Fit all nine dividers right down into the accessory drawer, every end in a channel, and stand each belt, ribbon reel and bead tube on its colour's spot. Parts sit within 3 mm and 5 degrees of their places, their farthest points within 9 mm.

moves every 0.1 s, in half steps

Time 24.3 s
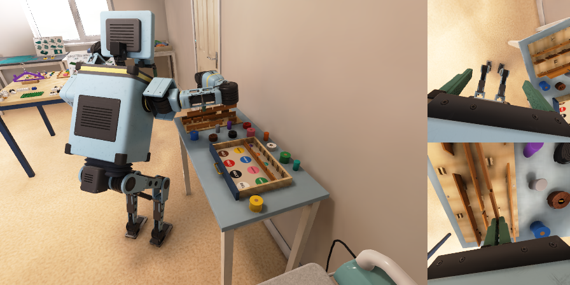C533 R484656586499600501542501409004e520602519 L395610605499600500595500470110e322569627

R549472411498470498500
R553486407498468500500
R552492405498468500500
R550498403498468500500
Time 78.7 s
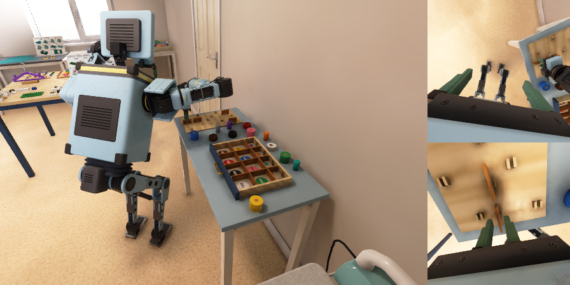C533 R452676591499600500533500406024e514603547 L395610605499600500595500470110e322569627

R500512500e498500504
R500506502
R500504500
hold
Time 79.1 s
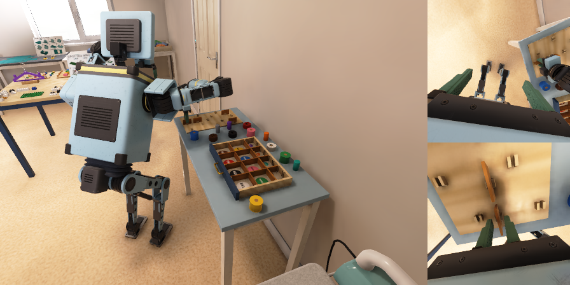C533 R452678591499600500533500406024e514603547 L395610605499600500595500470110e322569627

R500500500500502500476
hold
R500500500500500500500
hold
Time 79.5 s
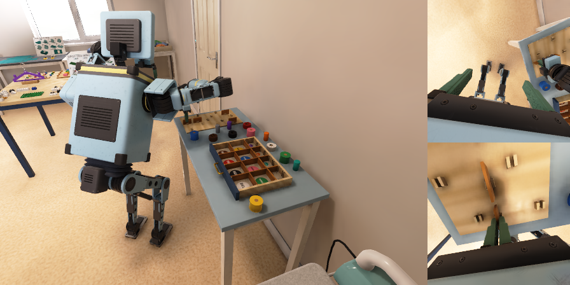C533 R452678591499600500532500405004e514603547 L395610605499600500595501470110e322569627

hold
hold
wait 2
R500484500
R500464500
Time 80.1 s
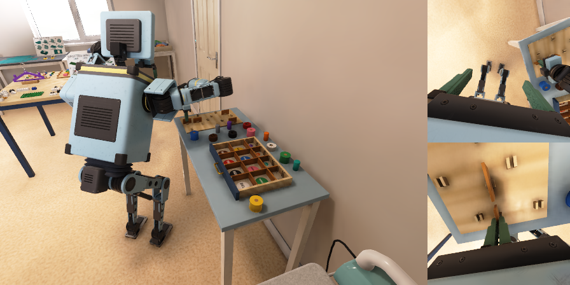C533 R452675591499600500533500406004e514603547 L395610605499600500595501470110e322569627

R500440500
R506424496
R532430483
R558444471e523500422
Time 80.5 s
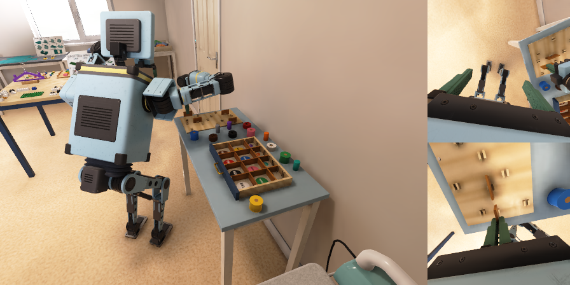C533 R456661589499600500533501406004e515596541 L395610605499600500595500470110e322569627

R579466461
R591480453
R593490448
R591496447498502498500
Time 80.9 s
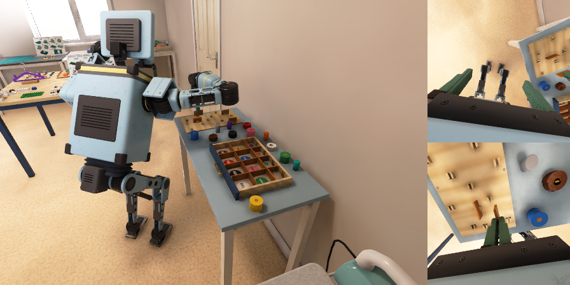C533 R476657579498600500533501405004e520601517 L395610605499600500595500470110e322568627

R591500445
R591500443
R587502441
R585502439
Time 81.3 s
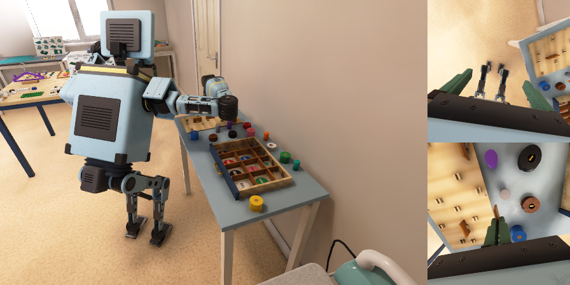C533 R495657566499600500532501405004e517610495 L395610605499600500595500470110e322568627

R585500435
R583500433e467534423
R581502431e465526431
R579502429498502500500
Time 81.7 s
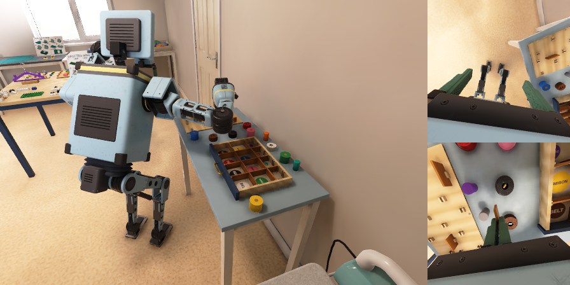C533 R513657552499600500532501405004e510618478 L395610605499600500595500470110e322568627

R577500427
R575500425e467514453
R573500421e467496453
R569500419e467482453
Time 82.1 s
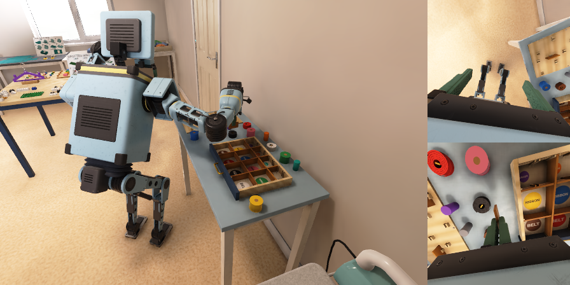C533 R530657535499600500531500405004e503621467 L395610605499600500595500470110e322569627

R567500419e471484462
R565500417e471496466
R563500415
R561500413
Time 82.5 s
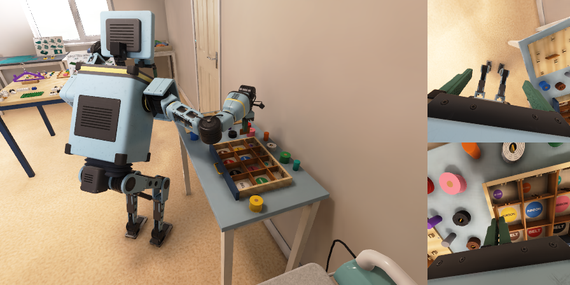C533 R544657517500600500531500405004e497620459 L395610605499600500595500470110e322569627

R557502411
R555502409
R553500409
R551500407500502500500
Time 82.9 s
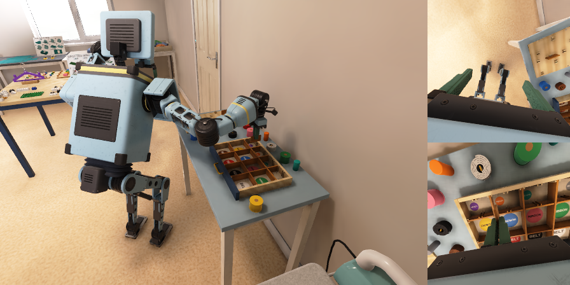C533 R555657500500600500531500405004e493620456 L395610605499600500595500470110e322569627

R546504405e492486490
R544508405e492488492
R541518411
R535526423
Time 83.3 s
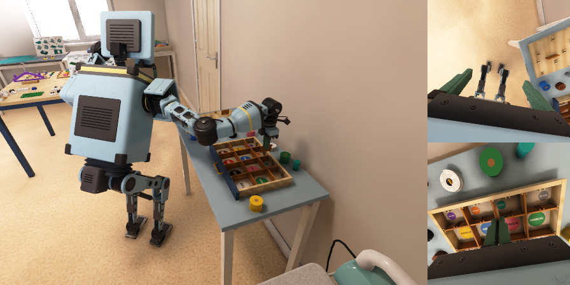C533 R564658479500600500530500405004e492619455 L395610605499600500595500470110e322569627

R523532448
R510532476
R504522494
hold
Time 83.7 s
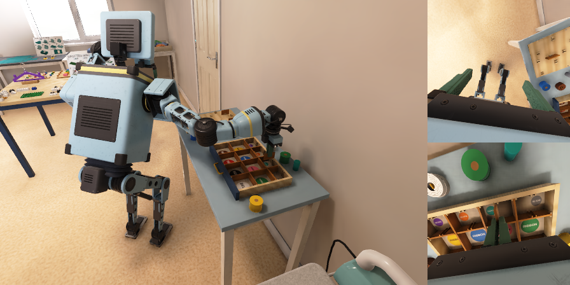C533 R568665472500600500530500405004e492620455 L395610605499600500595500470110e322569627

R500502502
hold
R500500500
hold
R500500500
R500508500
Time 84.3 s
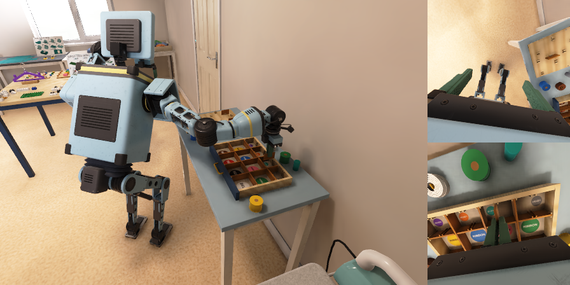C533 R568665472501600500530500405004e492620455 L395610605499600500595501470110e322569627

R500514500500500498500
R500516500
R498516500
R500516500
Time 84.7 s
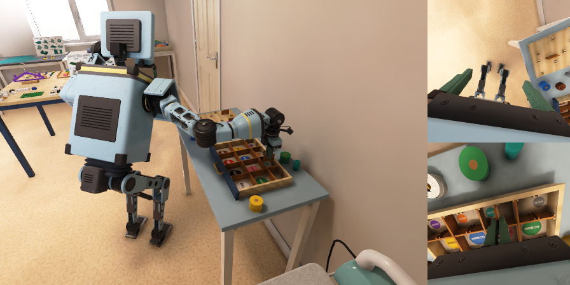C533 R568668472501600500531499405004e492621455 L395610605499600500595501470110e322569627

R500516500
R500520500
R500526500
R500530502
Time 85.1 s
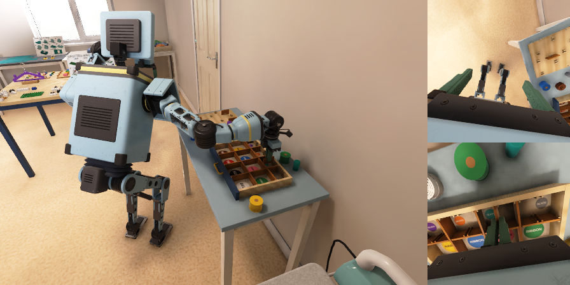C533 R568672472502600500530499405004e492623455 L395610605499600500595500470110e322569627

R500530502
R500528500
R500524500
R500516502
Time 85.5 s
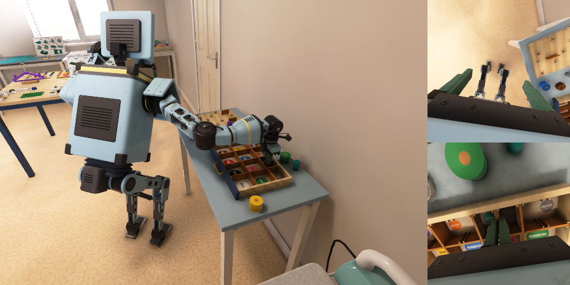C533 R568677472502600500530499405004e491625455 L395610605499600500595500470110e322569627

R500512502
hold
hold
R500506500
R500502500502500502511
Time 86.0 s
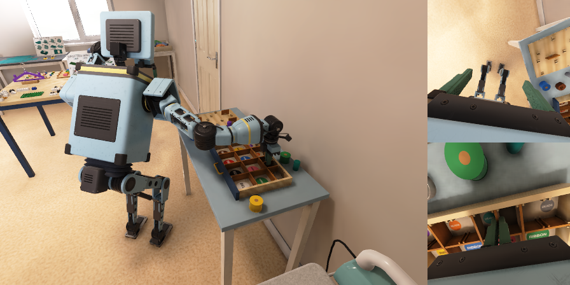C533 R568677472502600500530499405004e491625455 L395610605499600500595500470110e322569627

hold
R500500502
hold
R500496500
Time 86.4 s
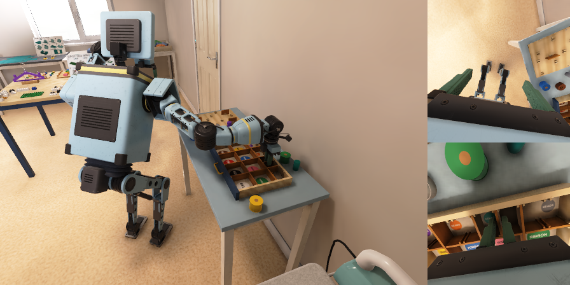C533 R568677472501600500530500405015e492625455 L395610605499600500595500470110e322569627

R500484500
R500468500
R498446504
R496432514500500500509e502474498
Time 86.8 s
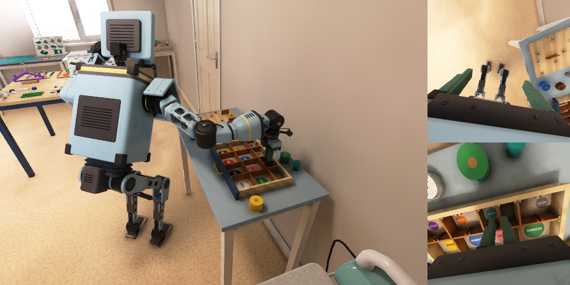C533 R567668473501600500530500405015e492623455 L395610605499600500595501470110e322569627

R487440544e504480500
R479460574e502490502
R473478592
R472490600498500500500
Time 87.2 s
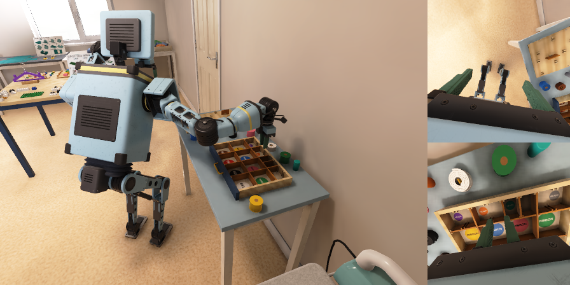C533 R563661487501600500530500405024e493620455 L395610605499600500595501470110e322568627

R470498603
R470500605
R470500603
R470498603
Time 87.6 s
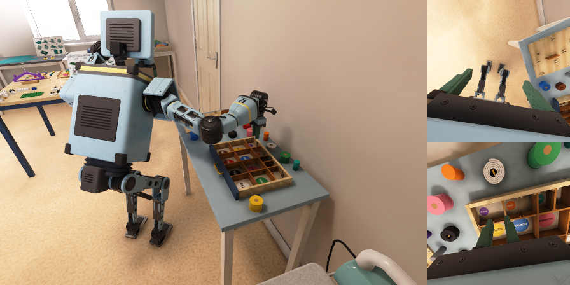C533 R556660512501600499530499405024e498621460 L395610605499600500595501470110e322568627

R472498602502498500500e533490535
R472498604e535484539
R470500603
R470500603
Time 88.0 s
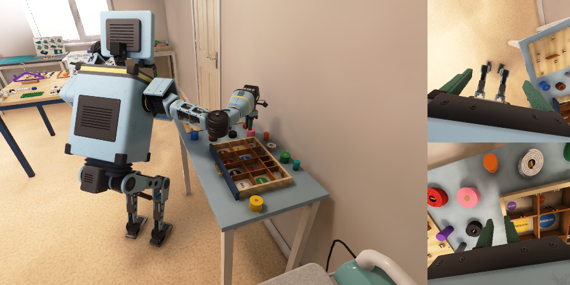C533 R549660534501600500531500405024e505618469 L395610605499600500595501470110e322569627

R470498603
R472498604
R472498604
R470500605500498500500
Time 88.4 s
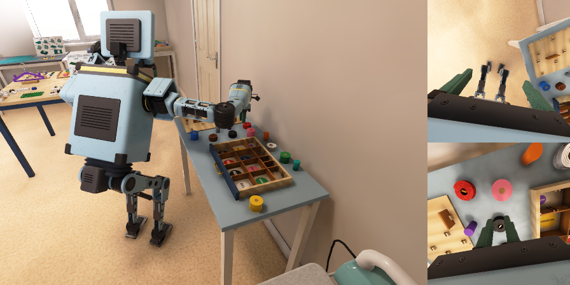C533 R542660556501600500531500405024e513614483 L395610605499600500595501470110e322568627

R470500603
R470500603
R470502605
R472508600
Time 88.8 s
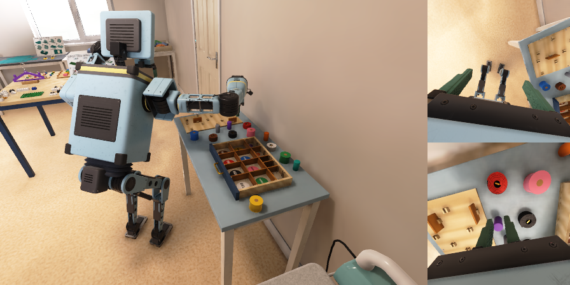C533 R535661579501600500532500405024e519608501 L395610605499600500595501470110e322568627

R474520594e511486584
R477532582e505496574 Le500506502
R485536552
R492532526
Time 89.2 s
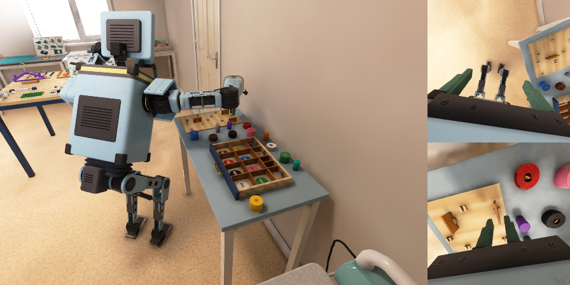C533 R531668594500600500532499405024e520607516 L395610605499600500595500470110e322569627

R498522506
R500510502
hold
hold
hold
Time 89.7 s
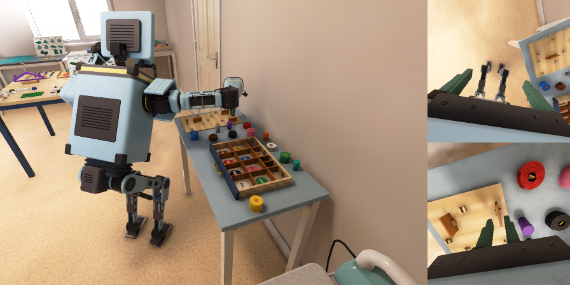C533 R531670594500600500532500405024e520607517 L395610605499600500595501470110e322569627

R500508498500498502500
R502518500
R502526500
R502528500502498500500
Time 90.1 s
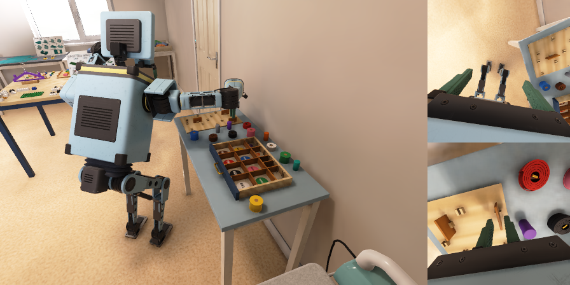C533 R531674594500600500533500406024e520607518 L395610605499600500595501470110e322569627

R500526500
R500522500
R500514500
R500508500
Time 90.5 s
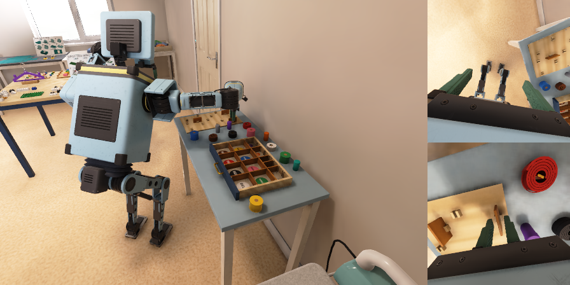C533 R531678594500600501533501406024e520608518 L395610605499600500595501470110e322569627

hold
hold
R500500500500500500476
hold
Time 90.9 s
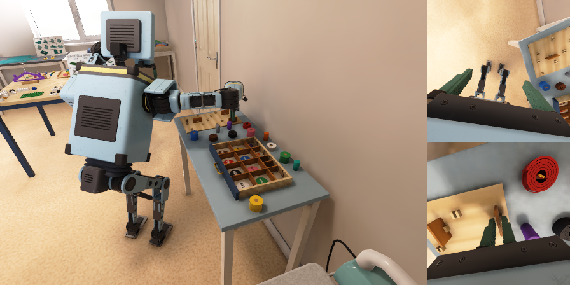C533 R531678594500600501533501406007e520608518 L395610605499600500595501470110e322569627

hold
hold
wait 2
R500482500
R500462500
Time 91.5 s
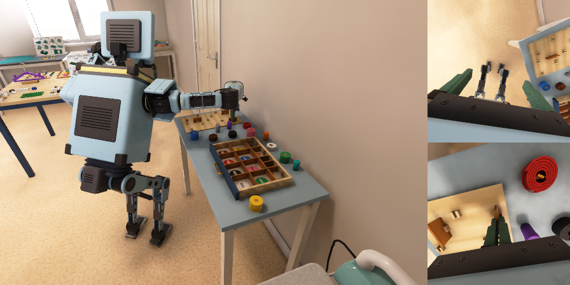C533 R531677594500600501533501406004e520608518 L395610605499600500595501470110e322569627

R500436498
R502420490
R509426464
R519444432
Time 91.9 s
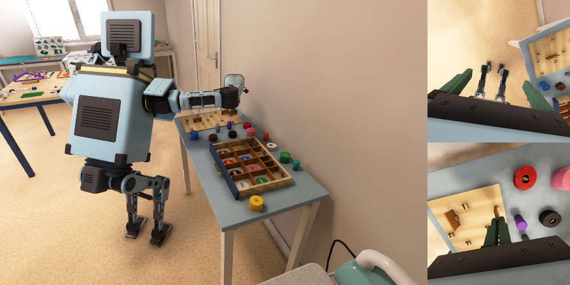C533 R531664592500600501534501406004e520606513 L395610605499600500595500470110e322569627

R527468410
R528484398498502500500
R528494394
R530498391
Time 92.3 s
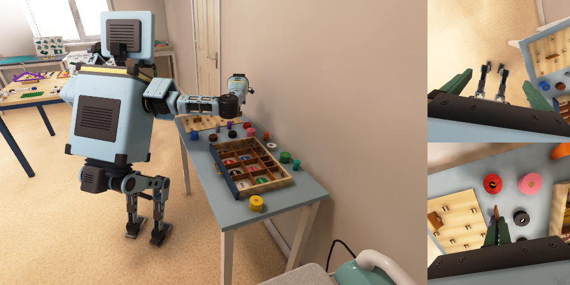C533 R538657570500600501533501405004e517611495 L395610605499600500595500470110e322569627

R530502391
R530502393500502500500e469528426
R530502393e465526431
R530502391498502500500e463522435
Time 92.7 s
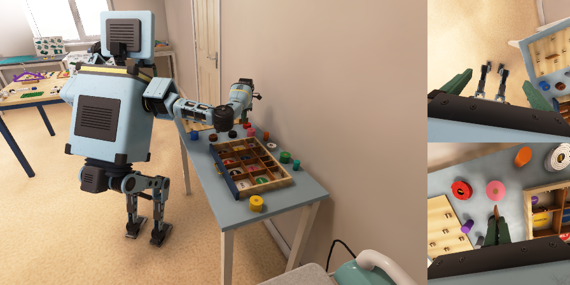C533 R544657549500600501532501405004e510618478 L395610605499600500595500470110e322569627

R528504394498502500500
R528506394
R526516402e461510449
R525528412500502500500e463496453
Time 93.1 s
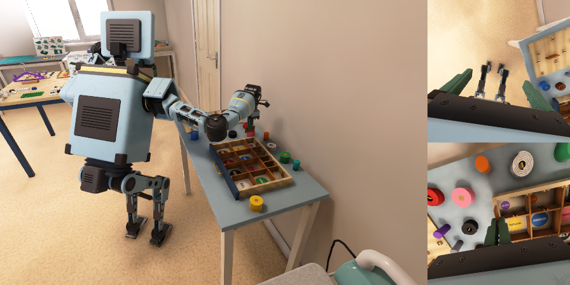C533 R551659524500600501531501405004e502622466 L395610605499600500595500470110e322569627

R517534440e476498470
R510532472e486502484
R504524492
hold
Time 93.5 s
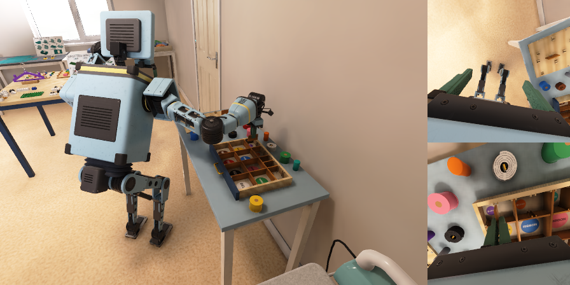C533 R554665515500600501530500405004e499622461 L395610605499600500595501470110e322569627

R500502502
hold
hold
hold
R500508500500500498500
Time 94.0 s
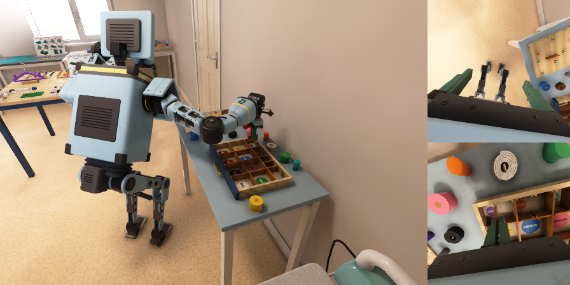C533 R554665515501600501530500405004e499622462 L395610605499600500595500470110e322569627

R500516502
R498518500
R500514500
R500514500
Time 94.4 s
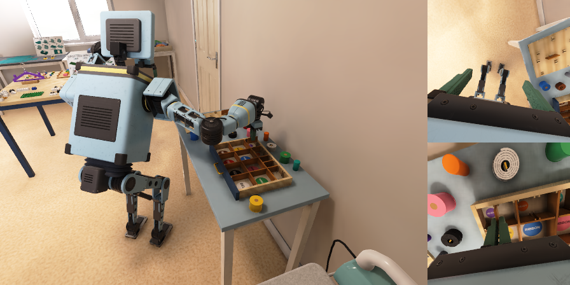C533 R554669515501600501530500405004e498622461 L395610605499600500595501470110e322569627

R500516500
R500520500
R500526500
R500530500500500500500
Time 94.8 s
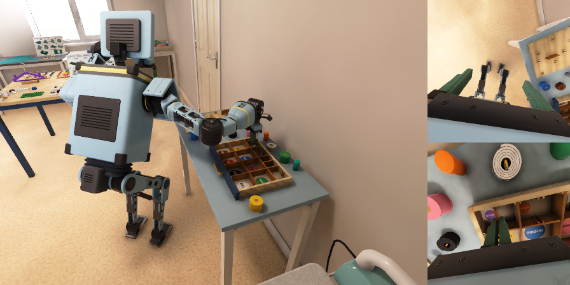C533 R554673515501600500530500405004e498623461 L395610605499600500595500470110e322569627

R500530500
R500528502
R500522502
R500516502
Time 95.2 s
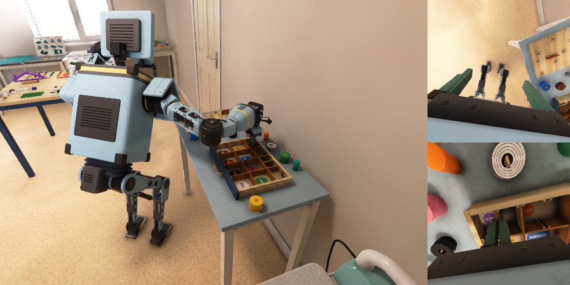C533 R554677515501600500530500405004e498624461 L395610605499600500595500470110e322569627

R500512500
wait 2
R500506500
R500502500500500500511
hold
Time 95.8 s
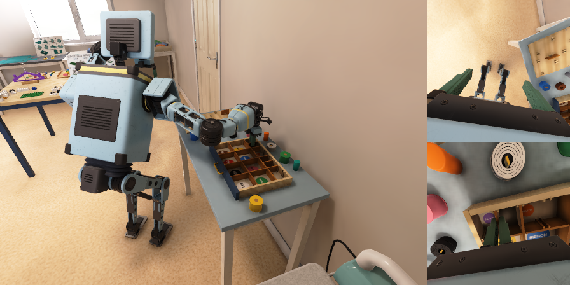C533 R554678515502600500530500405012e498624461 L395610605499600500595500470110e322569627

R500500502
hold
R500496500
R500482500
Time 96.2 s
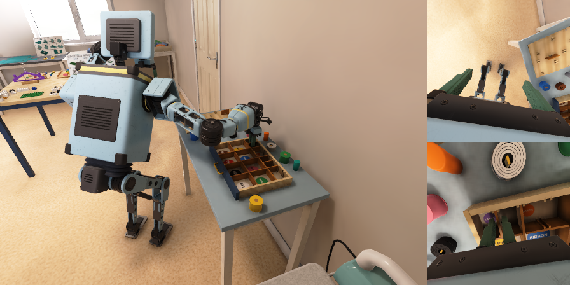C533 R554678515502600500530500405015e498624461 L395610605499600500595500470110e322569627

R500466500
R498446504
R496432514500500500509e510486508
R487440544e520484520
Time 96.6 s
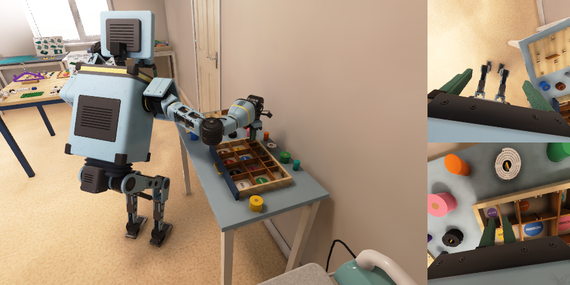C533 R554669516502600501530500405016e499622462 L395610605499600500595501470110e322569627

R477460574e533482535
R474478594
R470490601500498500500
R470496605500498500500
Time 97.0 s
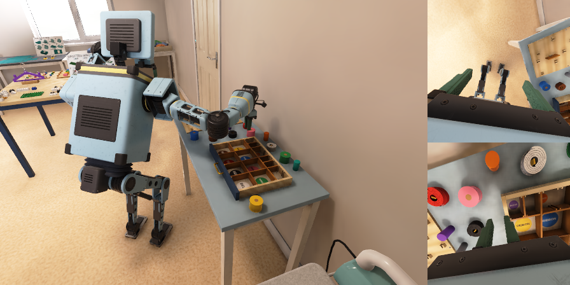C533 R548661535502600500531500405024e506619471 L395610605499600500595501470110e322569627

R470498605
R470500605
R470500605
R470500603
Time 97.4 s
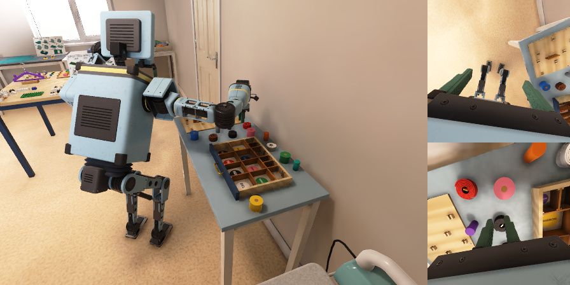C533 R542661555501600500531499405024e514614485 L395610605499600500595501470110e322569627

R470498603502498500500
R470498603
R470500605
R470500605
